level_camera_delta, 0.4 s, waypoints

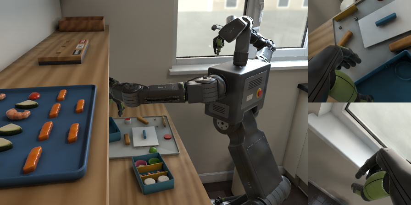R 404 365 1659, -1 100 -1, -29 0 96, 2, tips 15 35 124, 16 59 126, 7 44 74, -10 41 66, -21 39 59. L -231 625 1287, -21 97 -10, -90 -23 -37, 73, tips 16 -4 124, 21 -92 125, 4 -93 125, -12 -95 122, -28 -96 106. Base. Camera 740, 0 40 92, 100 0 0

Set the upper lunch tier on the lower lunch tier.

R500500500500500500501t500499500i500500500m500500500r500500500l500500500 L502500512500502500463t499481500i500519500m500520500r500520500l500518503 B500500499
